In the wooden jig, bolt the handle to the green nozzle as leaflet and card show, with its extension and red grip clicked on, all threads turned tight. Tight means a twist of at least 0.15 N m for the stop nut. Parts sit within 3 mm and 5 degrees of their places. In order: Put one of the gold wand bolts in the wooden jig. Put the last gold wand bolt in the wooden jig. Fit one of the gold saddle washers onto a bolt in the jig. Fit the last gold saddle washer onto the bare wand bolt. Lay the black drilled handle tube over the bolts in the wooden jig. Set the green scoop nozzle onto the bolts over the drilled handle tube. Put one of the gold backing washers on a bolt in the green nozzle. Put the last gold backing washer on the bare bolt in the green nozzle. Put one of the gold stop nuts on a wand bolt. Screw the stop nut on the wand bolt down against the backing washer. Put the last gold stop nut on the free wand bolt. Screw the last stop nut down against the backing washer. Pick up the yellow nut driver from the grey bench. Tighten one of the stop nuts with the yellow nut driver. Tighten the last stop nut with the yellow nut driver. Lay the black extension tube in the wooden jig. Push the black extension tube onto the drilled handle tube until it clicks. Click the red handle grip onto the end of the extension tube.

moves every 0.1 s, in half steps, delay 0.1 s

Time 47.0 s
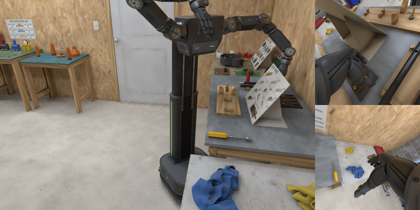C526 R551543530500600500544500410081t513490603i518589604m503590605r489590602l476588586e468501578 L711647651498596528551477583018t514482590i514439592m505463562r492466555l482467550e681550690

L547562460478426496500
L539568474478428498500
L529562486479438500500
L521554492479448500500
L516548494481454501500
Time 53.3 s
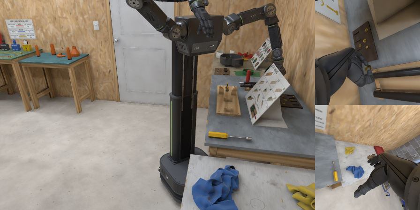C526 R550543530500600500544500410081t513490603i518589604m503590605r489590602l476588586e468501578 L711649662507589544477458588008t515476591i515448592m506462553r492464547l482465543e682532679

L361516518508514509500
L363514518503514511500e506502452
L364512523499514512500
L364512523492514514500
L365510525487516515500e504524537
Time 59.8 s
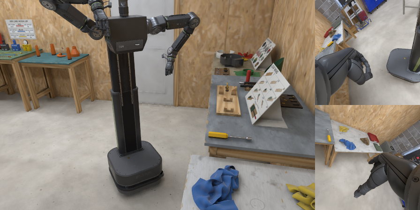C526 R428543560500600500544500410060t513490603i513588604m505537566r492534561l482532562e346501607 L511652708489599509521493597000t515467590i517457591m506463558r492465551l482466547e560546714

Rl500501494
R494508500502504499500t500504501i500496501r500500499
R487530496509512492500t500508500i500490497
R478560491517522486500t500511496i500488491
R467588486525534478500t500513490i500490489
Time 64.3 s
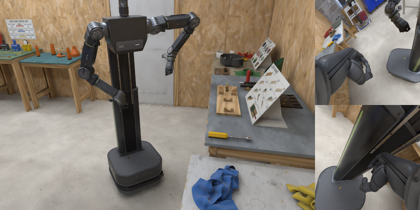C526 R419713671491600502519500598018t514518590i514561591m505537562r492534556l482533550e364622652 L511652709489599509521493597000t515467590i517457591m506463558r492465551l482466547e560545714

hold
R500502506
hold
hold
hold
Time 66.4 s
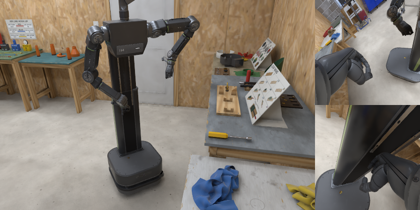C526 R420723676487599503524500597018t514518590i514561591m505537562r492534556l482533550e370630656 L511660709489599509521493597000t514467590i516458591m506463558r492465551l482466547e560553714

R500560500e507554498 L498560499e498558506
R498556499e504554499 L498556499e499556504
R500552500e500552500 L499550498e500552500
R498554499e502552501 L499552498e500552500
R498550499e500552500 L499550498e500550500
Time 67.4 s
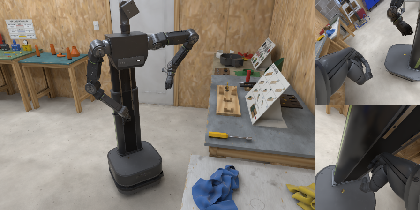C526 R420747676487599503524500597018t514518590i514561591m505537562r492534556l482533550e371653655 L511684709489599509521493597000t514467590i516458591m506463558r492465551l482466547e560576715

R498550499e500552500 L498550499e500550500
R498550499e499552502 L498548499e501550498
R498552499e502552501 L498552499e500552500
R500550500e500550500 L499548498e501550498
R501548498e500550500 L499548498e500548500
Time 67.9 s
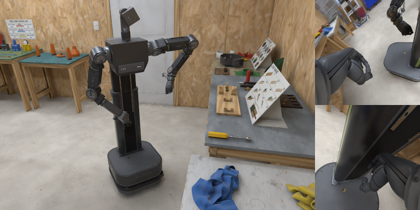C526 R420758676487599503524500597018t514518590i514561591m505537562r492534556l482533550e371664655 L511695709489599509521493597000t514467590i516458591m506463558r492465551l482466547e560588715

R501548498e498550499 L499546498e501548498
R498552499e500552500 L498552499e499552502
R498554499e500552500 L498552499e500554500
R498552499e500552500 L498552499e500552500
R500550500e500552500 L500550500e501550498
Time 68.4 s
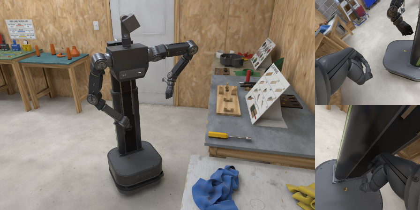C526 R420769676487599503524500597018t514518590i514561591m505537562r492534556l482533550e371675655 L511706709489599509521493597000t514467590i516458591m506463558r492465551l482466547e560598715

R500552500e502552501 L500552500t501499499e500552500
R498552499e502552501 L498552499e500552500
R499550498e500552500 L498550499t500499499e500550500
R498552499e500552500 L498550499i501501499e500550500
R500550500e500552500 L499548498e501550498
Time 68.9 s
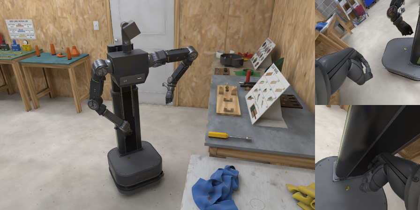C526 R420780676487599503524500597018t514518590i514561591m505537562r492534556l482533550e371686655 L511717709489599509521493597000t515467590i516458591m506463558r492465551l482466547e560610715

R500552500e500552500 L499550498e500552500
R500552500e500552500 L498550499e500552500
R498552499e500552500 L500552500i500502499e500552500
R498550499e500552500 L500550500e500552500
R498552499e500552500 L500552500e500552500
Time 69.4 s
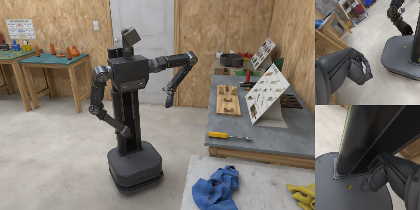C526 R420791676487599503524500597018t514518590i514561591m505537562r492534556l482533550e371697655 L511728709489599509521493597000t514467589i517458591m506463558r492465551l482466547e560621715

R500552500e500552500 L498552499t501498500e500552500
R500552500e500552500 L498552499e500552500
R501550498e500552500 L498550499e500552500
R501550498e500552500 L499550498t500498499e500550500
R498552499e500552500 L499550498e500550500
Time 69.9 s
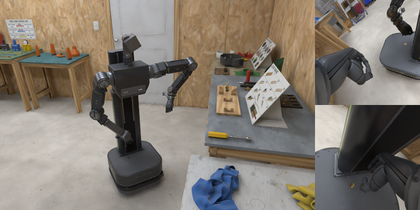C526 R420802676487599503524500597018t514518590i514561591m505537562r492534556l482533550e371708655 L511739709489599509521493597000t515467590i517458591m506463558r492465551l482466547e560632715

R498550499e499552502 L498548499e501550498
R498546499e496550501 L500544500e501548496
R500538500e491548502 L500538500e502542492
R500530500e493540502 L500530500e502534492
R498522499e496528501 L498522499e501524496
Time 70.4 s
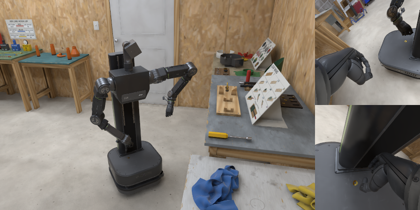C526 R420813676487599503524500597018t514518590i514561591m505537562r492534556l482533550e370719655 L511749709489599509521493597000t515467590i517458591m506463558r492465551l482466547e560642714

R500514500e500516500 L498514499e500516500
hold
R500504500
hold
hold
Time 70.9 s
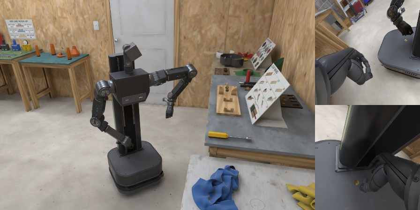C526 R420816676487599503524500597018t514518590i514561591m505537562r492534556l482533550e369723656 L511752709489599509521493597000t515467590i517458591m506463558r492465551l482466547e560645714

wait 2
R500496500 L498494499
R500490500e502488501 L498488499e500488500
R498480499e502478501 L498480499e499480502
R498472499e504470499 L500472500e499472504
R500464500e502464501 L500464500e499464502
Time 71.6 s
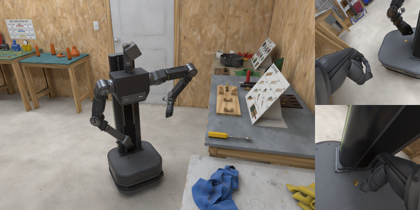C526 R420813676487599503524500597018t514518590i514561591m505537562r492534556l482533550e369721656 L511750709489599509521493597000t515467590i517458591m506463558r492465551l482466547e560644714

R500458500e502458501 L500456500e500456500
R500450500e500452500 L498448499e501450498
R498442499e496448501 L498442499i500501499e501444496
R498438499e494446500 L498438499t500499499e502442494
R498440499e496446501 L499440498e501442496
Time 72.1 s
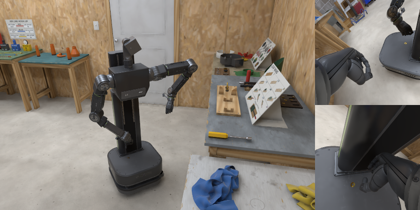C526 R420803676487599503524500597018t514518590i514561591m505537562r492534556l482533550e369712656 L511740709489599509521493597000t515467590i517457591m506463558r492465551l482466547e560634713

R501444498e498446499 L499442498e501444496
R500446500e502448501 L501446498e500446500
R500448500e502448501 L500448500e500448500
R500448500e502448501 L500448500t500498500e500448500
R498448499e500448500 L498446499e500448500
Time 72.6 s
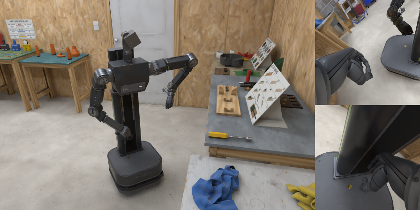C526 R420791676487599503524500597018t514518590i514561591m505537562r492534556l482533550e368700656 L511728709489599509521493597000t514467589i517457591m506463558r492465551l482466547e560622713

R498450499e502448499 L498448499e499448502
R498448499e502448499 L498446499i500502499e499448502
R500446500e500446500 L498446499e500446500
R500446500e500448500 L498446499e500448500
R500448500e502448501 L499448498e500448500
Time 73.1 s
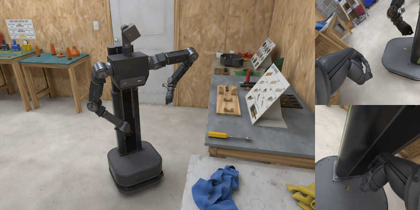C526 R420779676487599503524500597018t514518590i514561591m505537562r492534556l482533550e368689656 L511716709489599509521493597000t514467590i516457591m506463558r492465551l482466547e560611713

R499446498e500448500 L499446498e500446500
R499448498e500448500 L498446499e500448500
R498448499e500448500 L500448500e500448500
R500450500e502448501 L500450500e499450502
R500450500e502448501 L498450499e499450502
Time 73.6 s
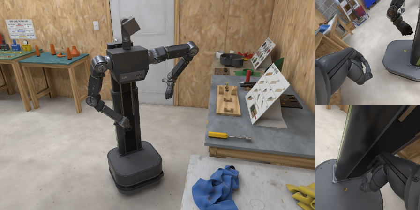C526 R420768676487599503524500597018t514518590i514561591m505537562r492534556l482533550e368678656 L511705709489599509521493597000t514467590i516457591m506463558r492465551l482466547e560599713

R500446500e500448500 L498446499e500448500
R498446499e500448500 L498446499e501446498
R498448499e500448500 L499446498e500448500
R498450499e502448499 L499448498e499450502
R500448500e502448499 L498446499e500448500
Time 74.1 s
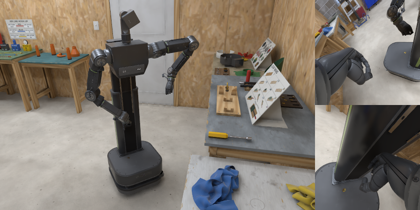C526 R420757676487599503524500597018t514518590i514561591m505537562r492534556l482533550e368666656 L511694709489599509521493597000t514467590i516457591m506463558r492465551l482466547e560588713

R500446500e500446500 L500444500e500446500
R501448498e502448501 L498446499e500448500
R498446499e500448500 L498446499e500448500
R498446499e500448500 L498446499e500448500
R498446499e500448500 L498446499e500446500
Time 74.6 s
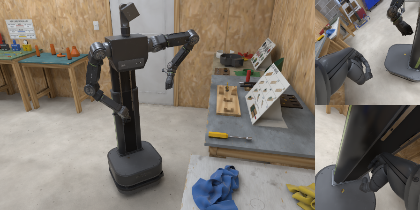C526 R420745676487599503524500597018t514518590i514561591m505537562r492534556l482533550e368655656 L511682709489599509521493597000t514467590i516457591m506463558r492465551l482466547e560577713

R498448499e502448501 L499448498e500448500
R498450499e502448501 L499450498e499448502
R500448500e502448501 L498448499e500448500
R501448498e502448501 L498446499e500448500
R501446498e500448500 L498444499e501446498
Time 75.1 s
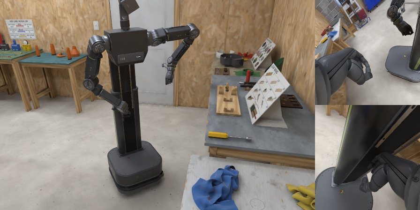C526 R420734676487599503524500597018t514518590i514561591m505537562r492534556l482533550e368644656 L511671709489599509521493597000t514467590i516457591m506463558r492465551l482466547e560566713

R498448499e500448500 L498448499e500448500
R498448499e500448500 L498448499e499448502
R498448499e500448500 L498448499e499448502
R498450499e502448499 L498450499e499450502
R498456499e506450500 L499454498e499452504
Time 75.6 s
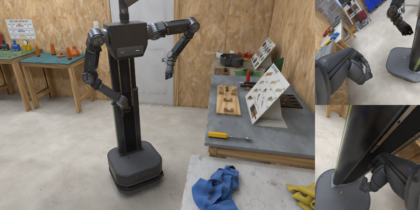C526 R420723676487599503524500597018t514518590i514561591m505537562r492534556l482533550e368633656 L511660709489599509521493597000t514467590i516457591m506463558r492465551l482466547e560554713

R498462499e511454499 L499462498e498460508
R501470498e508464500 L500470500e498468506
R501478498e504476499 L500478500e499478504
L498486499
R498494499
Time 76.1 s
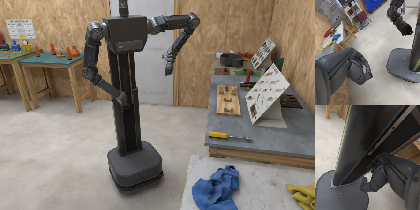C526 R420716676487599503524500597018t514518590i514561591m505537562r492534556l482533550e370624656 L511653709489599509521493597000t514467590i516457591m506463558r492465551l482466547e560546714

hold
hold
hold
hold
B500501500
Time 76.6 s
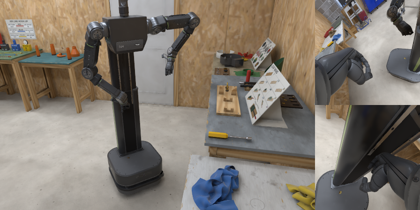C526 R420716676487599503524500597018t514518590i514561591m505537562r492534556l482533550e369623656 L511653709489599509521493597000t514467590i516457591m506463558r492465551l482466547e560546714

B501507500
B501516500
B502525500
B503534500
B503542499
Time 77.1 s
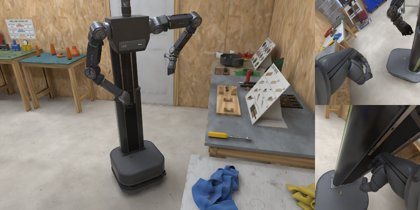C526 R426716679487599504524500597018t514518590i514561591m505537562r492534556l482533550e375623658 L518652711490599509521493597000t514467590i516457591m506463558r492465551l482466547e566546716

B503548499
B504552500
B505556500
B505559499
B505560499
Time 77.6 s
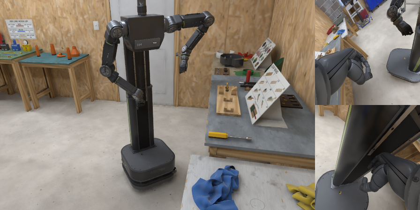C526 R453716689487599503524500597018t514518590i514561591m505537562r492534556l482533550e399623668 L544652722489599509521493597000t514467590i516457591m506463558r492465551l482466547e590546726

B504559500
B504557500
B504553499
B504547499
B503540500
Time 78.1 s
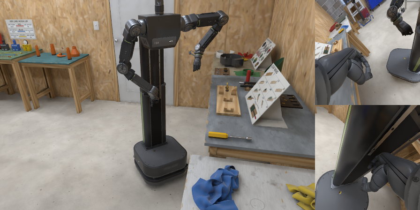C526 R482716701486599503524500597018t514518590i514561591m505537562r492534556l482533550e428623679 L573653733489599509522493597000t514467590i516457591m506463558r492465551l482466547e619546737

B503533500
B502525500
B501516500
hold
hold
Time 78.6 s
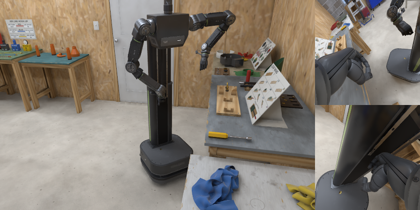C526 R495716706486599503524500597018t514518590i514561591m505537562r492534556l482533550e443623685 L586653738489599509522493597000t514467590i516457591m506463558r492465551l482466547e634546743

hold
Lt500497499i500503499
hold
Lt501498499
Li501502499
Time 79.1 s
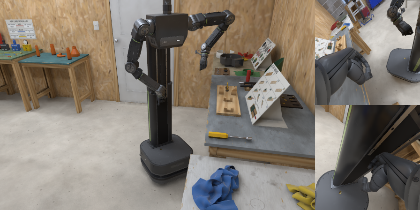C526 R494716706487599504524500597018t514518590i514561591m505537562r492534556l482533550e444623685 L585652738489599509522493597000t514467590i516458591m506463558r492465551l482466547e634546743

hold
hold
Li500502499
hold
hold
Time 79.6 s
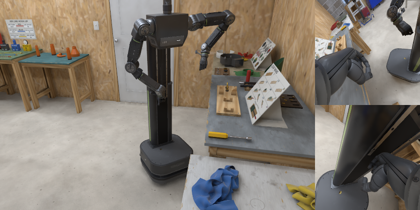C526 R494716706487599504524500597018t514518590i514561591m505537562r492534556l482533550e444623685 L585652738489599509522493597000t515467590i517458591m506463558r492465551l482466547e634545743

Lt500499500i500500501
Lt500506506i499491509m499501509
Lt499522514i499473515m499494529r500500501
Lt498534514i502462512m499470544r500501502l500500501
Lt497536507i504464503m501452537r500501503l500501502
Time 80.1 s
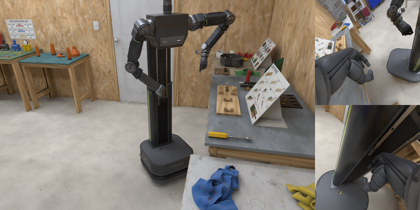C526 R494716706487599504524500597018t514518590i514561591m505537562r492534556l482533550e444623685 L586652738489599509522493597015t514479600i515440605m504463577r492466552l482466547e634546743

Lt500523501i502481499l500501503
Lt500512498i502491498m500476504r500500502
Lm500487500
Lt500503499r500500501
hold
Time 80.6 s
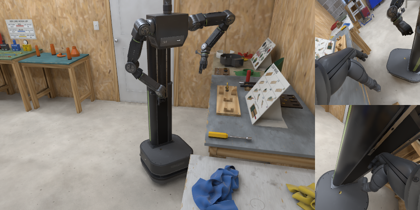C526 R494716706487599503524500597018t514518590i514561591m505537562r492534556l482533550e444623685 L586652738489599509522493597081t513509604i519412605m505414606r492466555l482467550e634546743

L501498498t500499501i501502501m500501500
L518494501496498499500t500493501i500508501m500508500
L543492504495494496500t500489501i500512500m500511499
L573488507492488493500t500488501i500511500m500511500
L598484507488486492500i500503500m500504500
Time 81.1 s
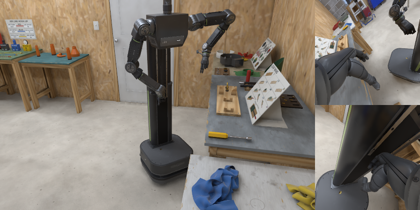C526 R494716706487599503524500597018t514518590i514561591m505537562r492534556l482533550e444623685 L590652738490599507520495598070t513503604i519422605m505420605r492466555l482467550e635544742

L619482507486484492500i500504500m500505500
L630478504488484492500i500501500m500501500
L637474496488484490500t500501500i500506500m500505500
L637470486490486491500i500501500m500502500
L634464470492486491500t500498500m500501500
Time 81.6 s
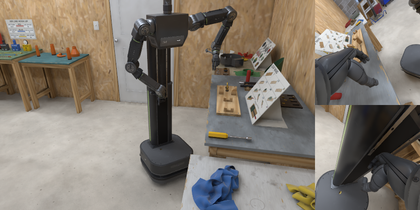C526 R494716706487599503524500597018t514518590i514561591m505537562r492534556l482533550e444623685 L617647739495600497508503600058t513497605i520428605m505426605r492466555l482467550e635538737

L631460457493488494500t500493500i500501500m500502500r500500499l500500499e500466463
L627458449495488494500t500488499i500504500m500504499r500500497l501500498e500464458
L628460445497490495500t500501500i500499500m500500499r500500501l500500501
L630464448499492496500t500503500m500498500l500500501
L632468453501494496500r500500502
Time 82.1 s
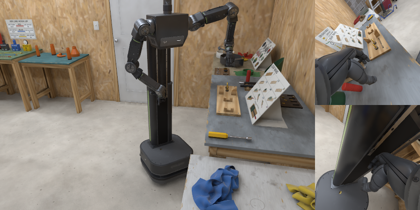C526 R494716706487599504524500597018t514518590i514561591m505537562r492534556l482533550e443623685 L645639729499600494500506600050t513491605i520429605m505429605r492467554l482467549e635531729

L636472460505496497500i500499500
L637478467507496498500
L633488472507498498500
L624498475509498498500e511554518
L590520482e507560533
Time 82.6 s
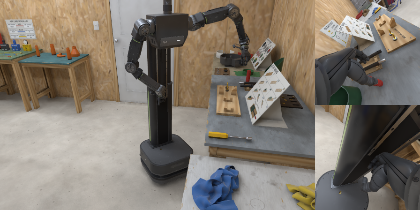C526 R494716706487599504524500597018t514518590i514561591m505537562r492534556l482533550e443623685 L674635722499600497498503600055t513494605i520427605m505427605r492467556l482467550e636533726

L555538491e501560546
L525534499
L508520502
hold
L498500499501500498500
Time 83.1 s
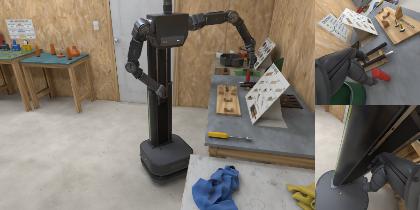C526 R494716706487599503524500597018t514518590i514561591m505537562r492534556l482533550e444623685 L684641720499600500498500600055t513494605i520427605m505427605r492467556l482467550e637543732

hold
L498498499
hold
L498500501
L498508501
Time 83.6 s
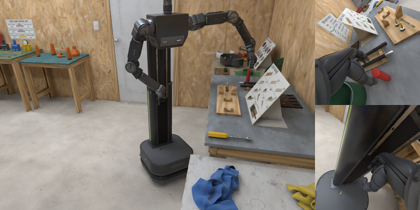C526 R494716706487599504524500597018t514518590i514561591m505537562r492534556l482533550e444623685 L684641720500600500498500600055t513494605i520427605m505427605r492467556l482467550e637543732

L499520502e495524526
L499530502e493536540
L501534502e490544549
L499534502e484548549
L498534501e478554554
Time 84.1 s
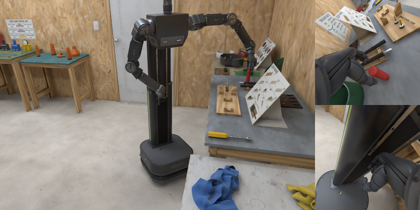C526 R494716706487599504524500597018t514518590i514561591m505537562r492534556l482533550e444623685 L684646720500600500498500600055t513494605i520427605m505427605r492467556l482467550e636549738

L498532501e471570573
L499530504e464576569
L501522502
hold
hold
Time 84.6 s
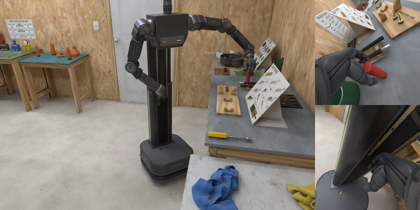C526 R494716706487599503524500597018t514518590i514561591m505537562r492534556l482533550e443623685 L685653721500600500498500600055t513494605i520427605m505427605r492467556l482467550e631562750

hold
hold
Li500502500m500502500
Lt500497500i500504500m500505500
Li500504500
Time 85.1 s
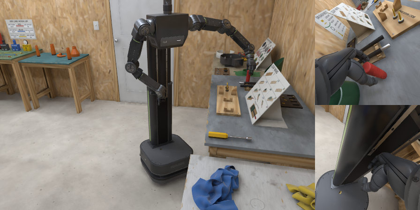C526 R494716706487599504524500597018t514518590i514561591m505537562r492534556l482533550e443623685 L685654720500600500498500600054t513494605i520428605m505428605r492467556l482467550e630564751

Li500504500m500505500
Lt500497500i500505500m500505500
Li500505500m500505500
Lt500497500i500505500m500505500
Lt500497500i500505500m500505500
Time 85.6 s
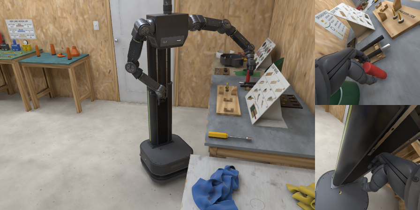C526 R494716706487599504524500597018t514518590i514561591m505537562r492534556l482533550e443623685 L685654720500600500498500600042t513490605i520435605m505436605r492467556l482467550e630564751

Lt499496500i500505500m500505500
Lt499496500i500505500m500505500
Lt500495500i500506500m500505500
Lt500495500i500506500m500505500
Lt500494500i500506500m500505500
